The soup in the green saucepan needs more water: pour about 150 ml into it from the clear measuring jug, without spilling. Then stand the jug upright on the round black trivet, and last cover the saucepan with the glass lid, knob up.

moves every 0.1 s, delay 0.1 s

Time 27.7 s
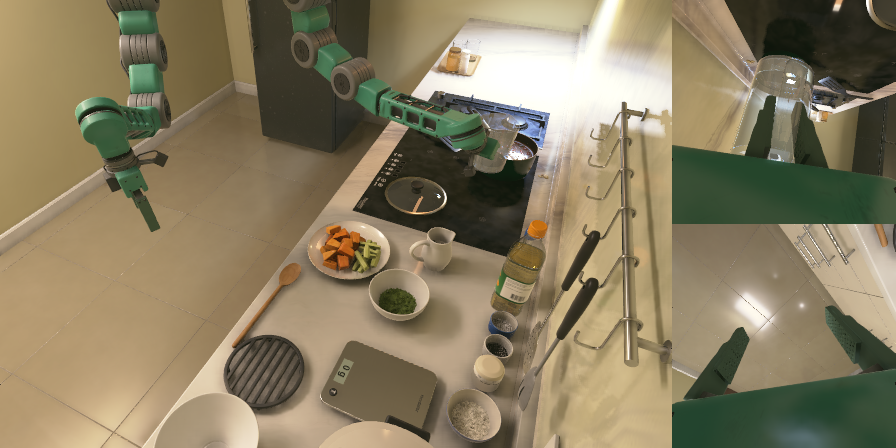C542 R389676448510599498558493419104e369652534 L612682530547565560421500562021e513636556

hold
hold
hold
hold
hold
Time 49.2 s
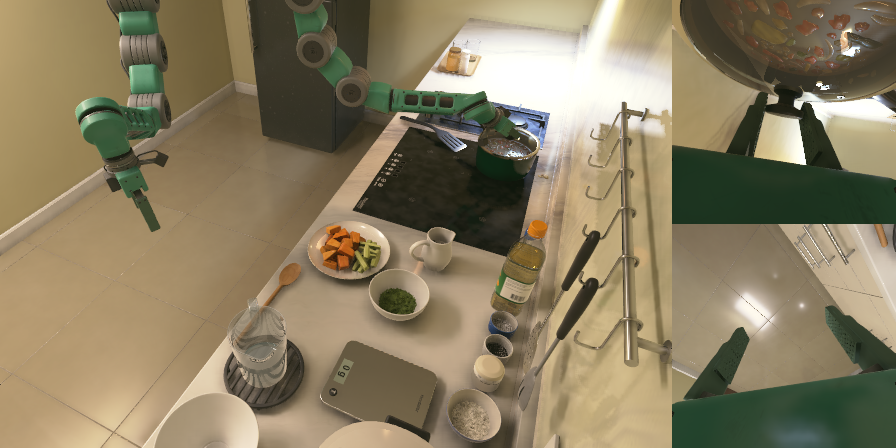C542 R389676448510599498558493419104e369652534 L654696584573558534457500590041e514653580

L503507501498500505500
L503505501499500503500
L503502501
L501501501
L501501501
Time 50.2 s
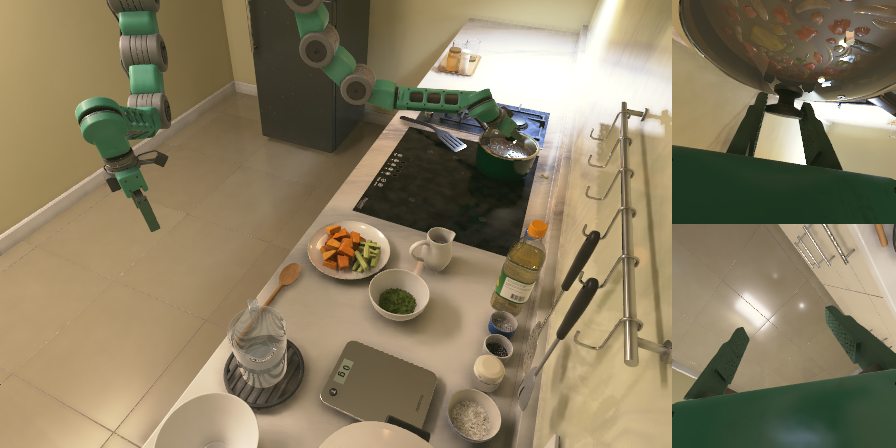C542 R389676448510599498558493419104e369652534 L655699585570563533457500590041e518651580

hold
L500499500
hold
hold
hold
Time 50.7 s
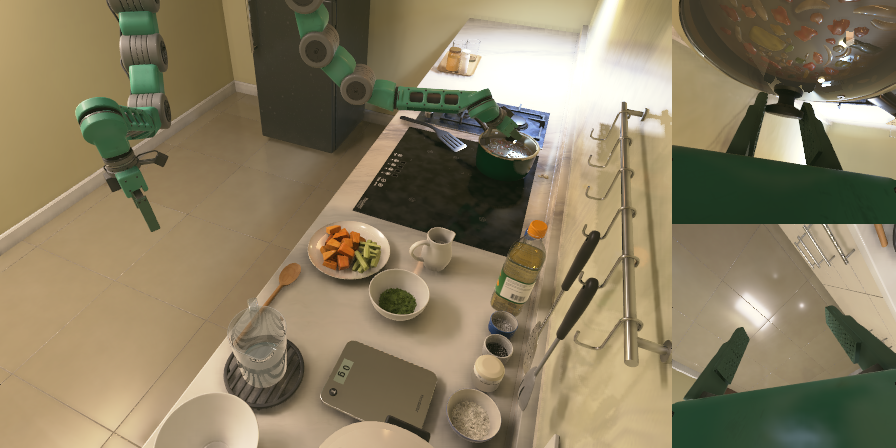C542 R389676448510599498558493419104e369652534 L655699585570563533457500590041e518651580

L500500500500500500524
hold
hold
hold
hold
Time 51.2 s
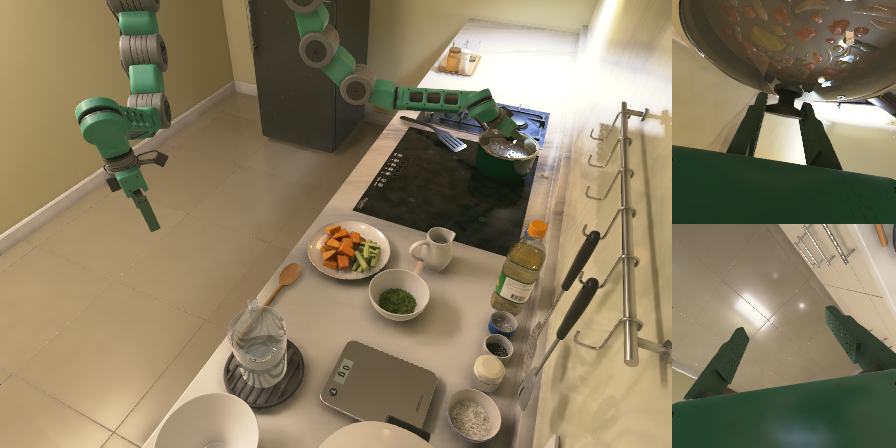C542 R389676448510599498558493419104e369652534 L655699585570563533457500590041e518651580

hold
hold
hold
hold
L498499499
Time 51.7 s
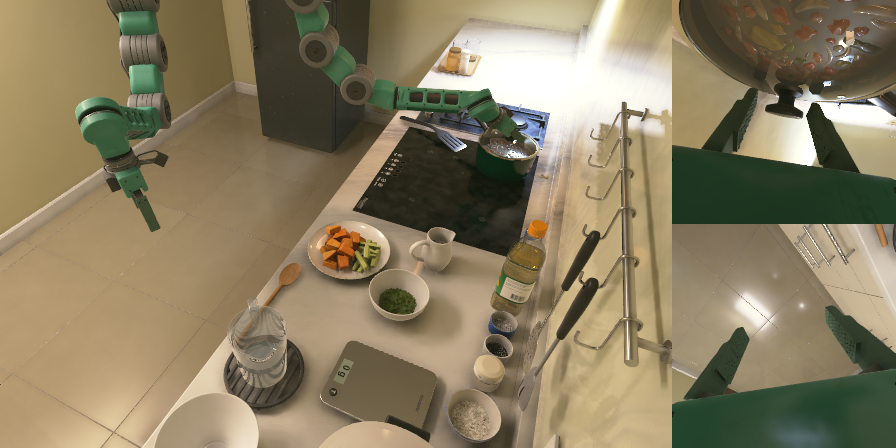C542 R389676448510599498558493419104e369652534 L655699585570563533457500590065e518651580

L494496497499500500505
L487490494
L481483492500500500509
L474476489
L469471486500500500514
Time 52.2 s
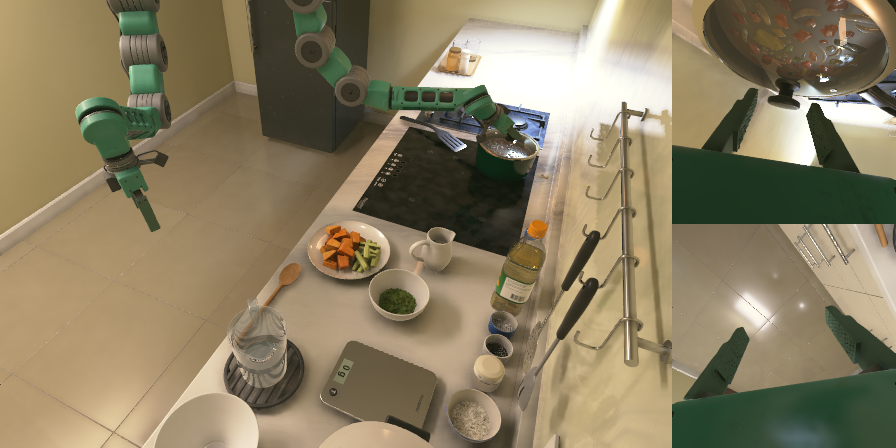C542 R389676448510599498558493419104e369652534 L650694582570563533458500591066e514653581

L464468483
L462466483500500501506
L464467484
L468471486
L477479490
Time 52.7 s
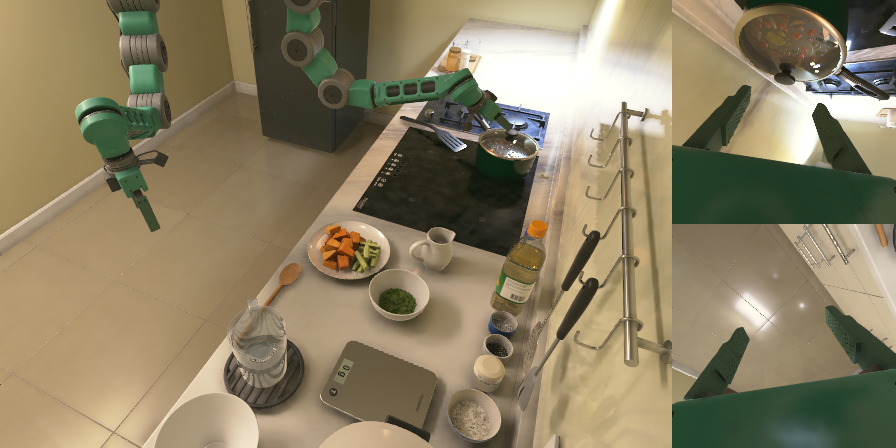C542 R389676448510599498558493419104e369652534 L633679574570564532458500591082e501655581

L485486493
L493493497
hold
hold
hold
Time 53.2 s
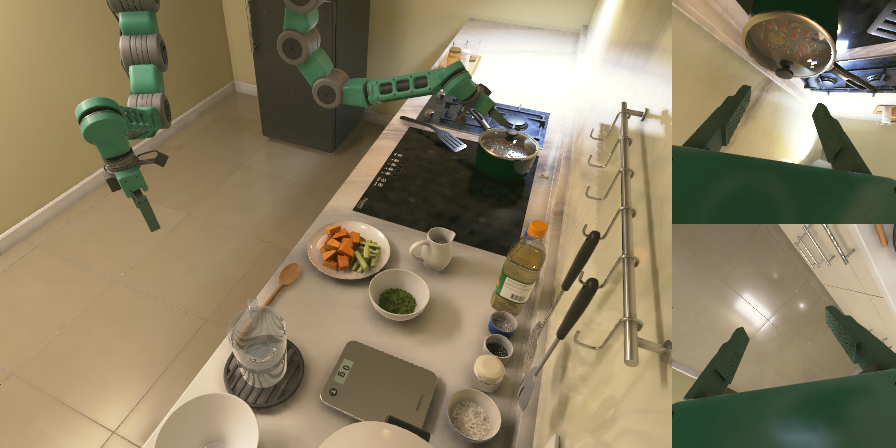C542 R389676448510599498558493419104e369652534 L628674572570564532458500591082e497655581

hold
hold
hold
hold
hold
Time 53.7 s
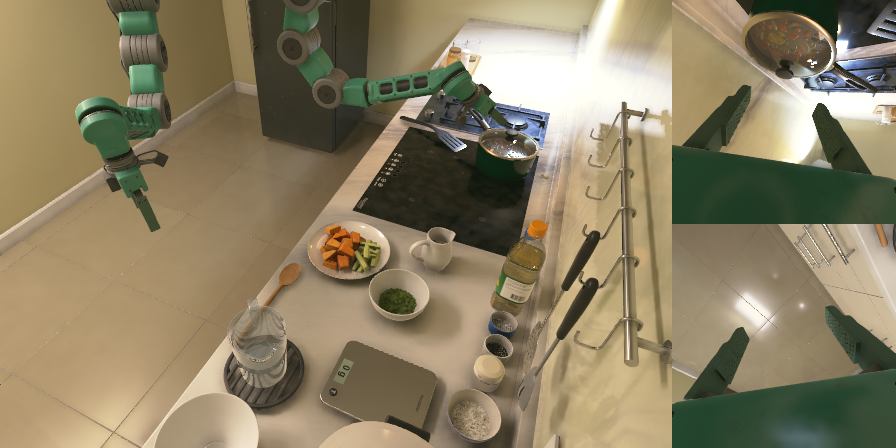C542 R389676448510599498558493419104e369652534 L628674572570564533458500591082e497655581

hold
hold
hold
hold
hold
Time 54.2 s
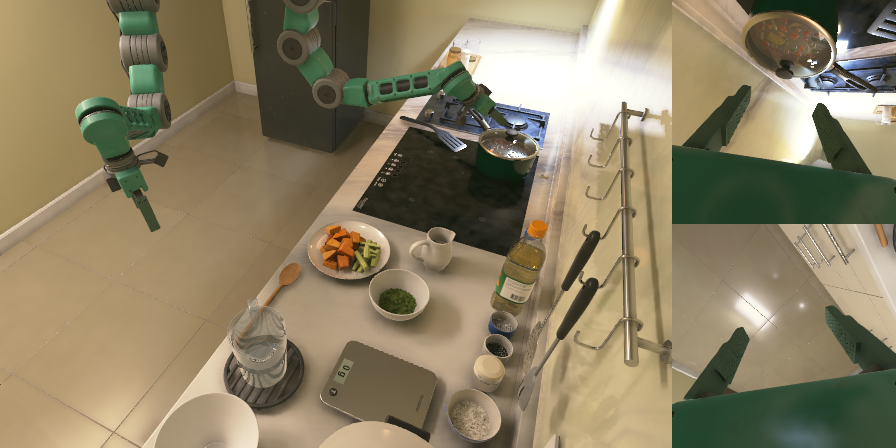C542 R389676448510599498558493419104e369652534 L628674572570564532458500591082e497655581

hold
hold
hold
hold
hold
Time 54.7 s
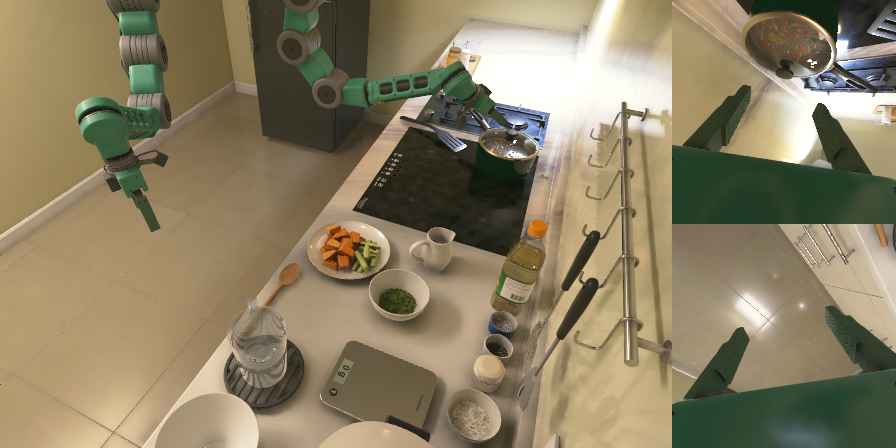C542 R389676448510599498558493419104e369652534 L628674572570564532458500591082e497655581

done
